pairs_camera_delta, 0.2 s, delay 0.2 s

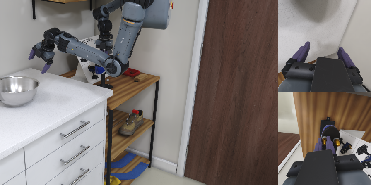R -218 -203 2022, -7 93 37, -98 -13 14, 15. L -535 -150 1736, -53 62 57, -69 -71 13, 94. Base. Camera 787, 7 -93 -37

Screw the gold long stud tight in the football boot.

R: position x=+1 y=+0 z=+1 rotation rx=-3.8 ry=+49.7 rz=+19.7 grip=-15 | L: position x=+0 y=+0 z=+0 | base forward=+0 left=+0 turn_left=+0.0
